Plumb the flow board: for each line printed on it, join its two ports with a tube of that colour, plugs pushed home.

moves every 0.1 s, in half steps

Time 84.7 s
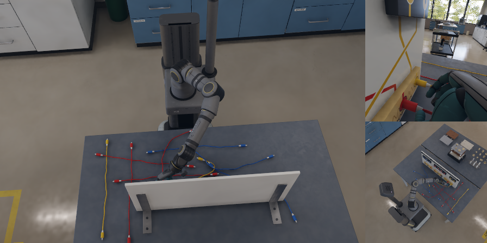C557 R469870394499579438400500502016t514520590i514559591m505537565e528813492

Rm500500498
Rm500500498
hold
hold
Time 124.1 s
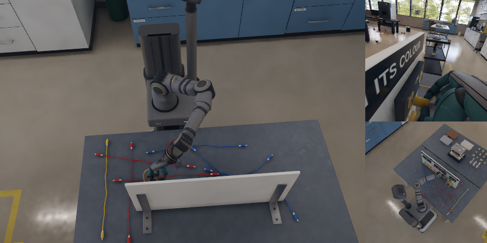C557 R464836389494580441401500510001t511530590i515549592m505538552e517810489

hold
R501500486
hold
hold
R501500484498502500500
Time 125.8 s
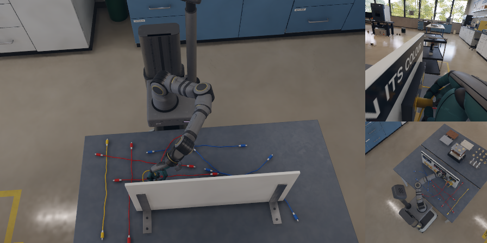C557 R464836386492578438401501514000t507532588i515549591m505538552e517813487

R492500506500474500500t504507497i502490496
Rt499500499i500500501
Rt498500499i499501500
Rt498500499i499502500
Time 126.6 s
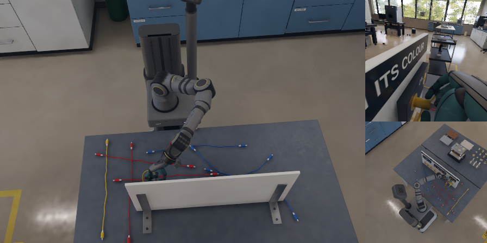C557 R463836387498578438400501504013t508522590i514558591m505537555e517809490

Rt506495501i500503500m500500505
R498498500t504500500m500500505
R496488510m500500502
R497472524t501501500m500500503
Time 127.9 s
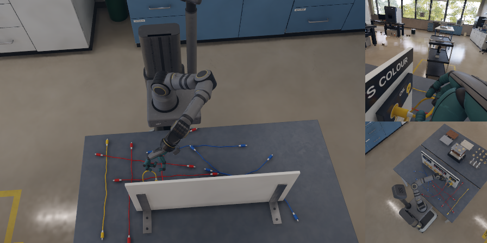C557 R463826396498578438400501504015t514520590i514559591m505537563e518803498

B493493500
B481483500
B471474499
B468471499
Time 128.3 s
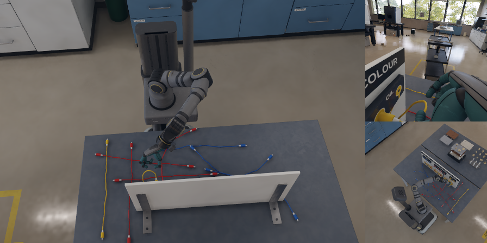C557 R456826402498578438400500504015t514520590i514559591m505537563e512803505

B473476500
B484486500
B495493500
B500490500
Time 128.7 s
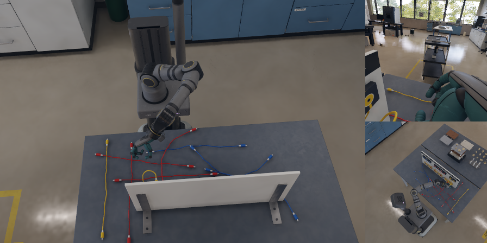C557 R448826410498578438400501504015t514520590i514559591m505537563e504803512

B500480500
B498468500
B497458501
B496449501
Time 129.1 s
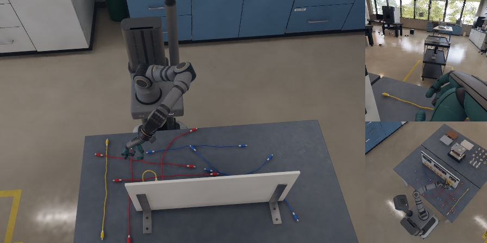C557 R436826410498578438400500504015t514520590i514559591m505537563e492803512

B495442501
B495437501
B495434501
B495432501
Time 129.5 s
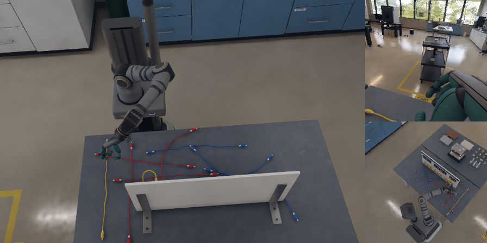C557 R410826410498578438400501504015t514520590i514559591m505537563e466803512

B495431501
B495433500
B495436500
B496441501
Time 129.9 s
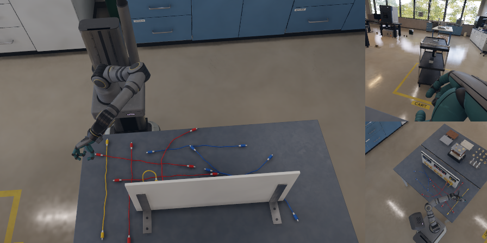C557 R382826410498578438400501504015t514520590i514559591m505537563e437803513

B497448501
B497456501
B497465500
B498476500
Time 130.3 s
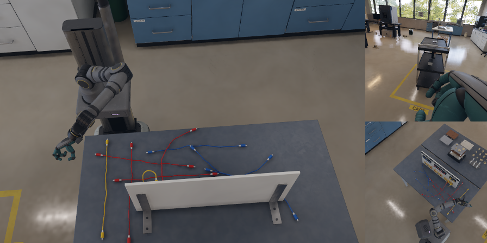C557 R362826410498578438400501503015t514520590i514559591m505537563e418803513

B499487500
hold
hold
hold
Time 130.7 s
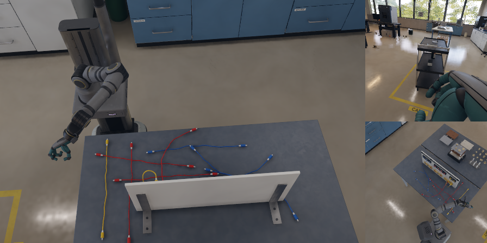C557 R360826410498578438400501503015t514520590i514559591m505537563e415803513

hold
hold
R500502498502488504500t500501500i500499500
R502502498504474508500t500505499i500495499m500500498
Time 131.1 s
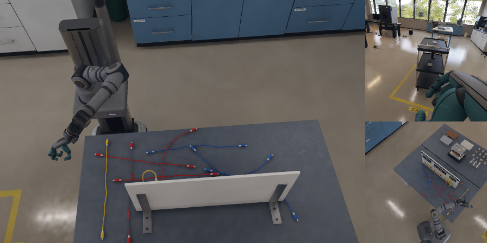C557 R360826410499578438400500502015t514520590i514559591m505537563e415803513

R506504496511460518500t500502500i500498500m500500499
R508506496515450527500t501500500i500501500m499500500
R512510493521446533500i500502501m500500501
R514512493525442535500t500499500i500501500
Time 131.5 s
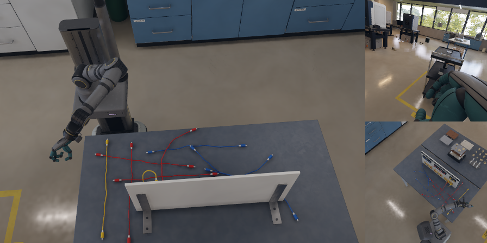C557 R361827410503583444403489478013t514522590i514558591m505537562e413798517

R518514493531442533500
R520516495533442531500
R522520497537442528500
R524522497539442524500
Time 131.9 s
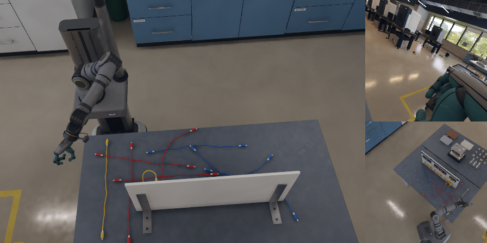C557 R365830410503592461418480446013t514521590i514558591m505537562e407790519

R524526499543442522500
R526528501545444518500
R528532505549444512500
R528532509550444508500
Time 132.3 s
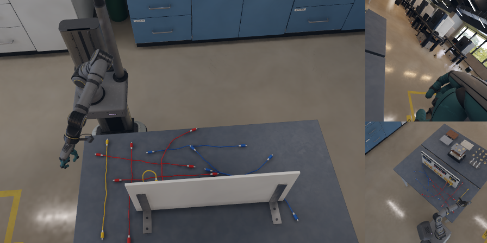C557 R369835411501599485441488420013t514521590i514558591m505537562e398784516

R529536513550444502500
R529538515550446498500
R531540521552446490500
R529542525551448486500
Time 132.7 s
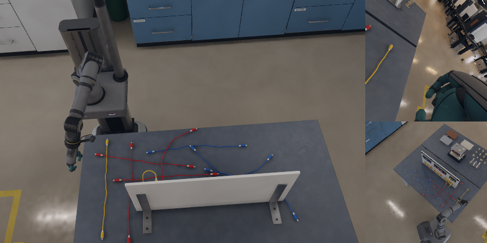C557 R374842414500599513467513406013t514521590i514558591m505537562e390781510

R529544531549448478500
R527548535547448474500
R526550541545448468500
R524550543543448464500
